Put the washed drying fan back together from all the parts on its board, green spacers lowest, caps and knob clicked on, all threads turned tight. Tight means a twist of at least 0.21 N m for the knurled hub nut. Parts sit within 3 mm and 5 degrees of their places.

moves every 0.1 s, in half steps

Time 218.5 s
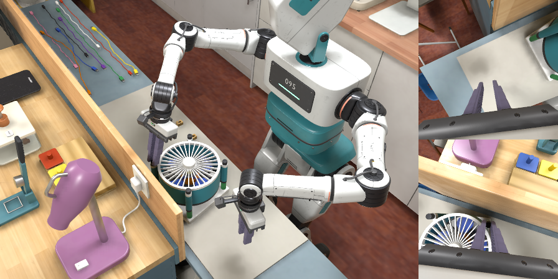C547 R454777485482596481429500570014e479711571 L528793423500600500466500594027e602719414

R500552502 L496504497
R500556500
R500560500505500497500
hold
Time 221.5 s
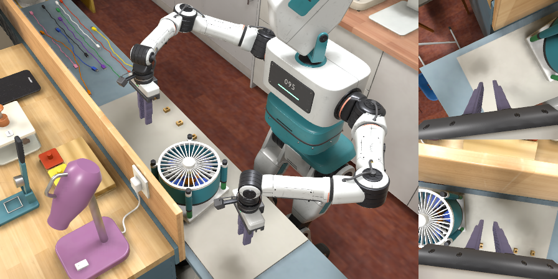C547 R444769530496600495443502582027e478709601 L528794423500600500466500594027e602719414

R481514586507510493500e509504547
R488510561505506495500
R493506535505504497500
R497502514
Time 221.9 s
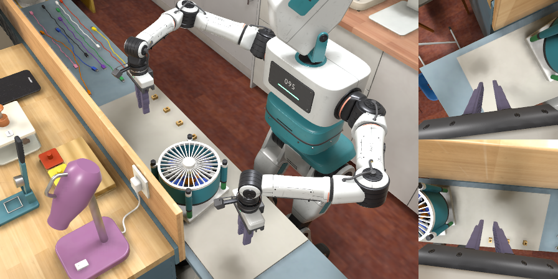C547 R441771545500600499448501585027e480711609 L528794423500600500466500594027e602719414

hold
hold
hold
hold
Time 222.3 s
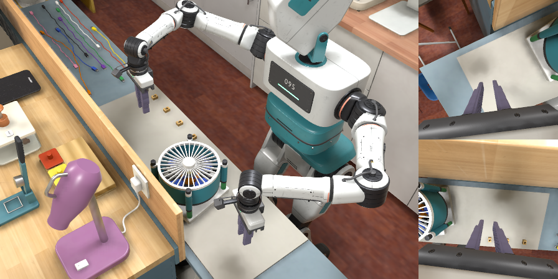C547 R441771545500600500448500585027e480711609 L528794423500600500466500594027e602719414

hold
hold
hold
hold
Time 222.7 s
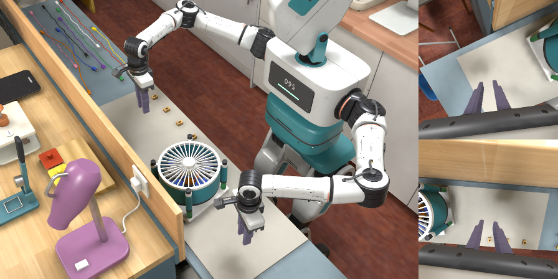C547 R441771545500600500448500585027e480711609 L528794423500600500466500594027e602719414

hold
hold
hold
hold
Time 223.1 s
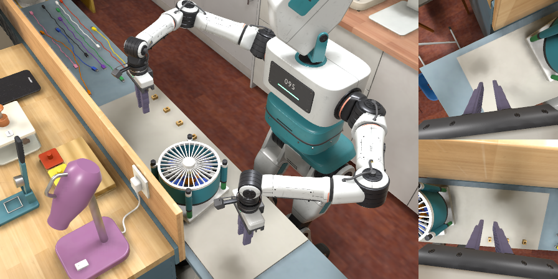C547 R441771545500600500448500585027e480711609 L528794423500600500466500594027e602719414

done
